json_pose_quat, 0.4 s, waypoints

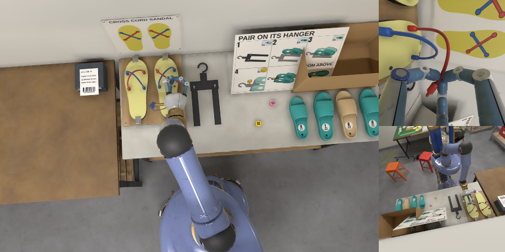R 651 -71 890, 93 -28 -21, 6 -47 88, 5, tips 0 -12 132, 8 6 132, -8 6 131. Base. Camera 230 20 2160, 16 -6 -98, -37 -93 -1
{"arm": {"position": [0.651, -0.071, 0.890], "rotation": [0.408, 0.714, 0.313, 0.475], "gripper": 0.005, "thumb": [0.000, -0.012, 0.132], "index": [0.008, 0.006, 0.132], "middle": [-0.008, 0.006, 0.131]}, "base": [0.000, 0.000, 0.000]}

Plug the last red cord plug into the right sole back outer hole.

{"arm": {"position": [0.658, -0.070, 0.858], "rotation": [0.255, 0.778, 0.144, 0.556], "gripper": 0.000, "thumb": [0.000, -0.007, 0.129], "index": [0.004, 0.002, 0.128], "middle": [-0.002, 0.001, 0.127]}}
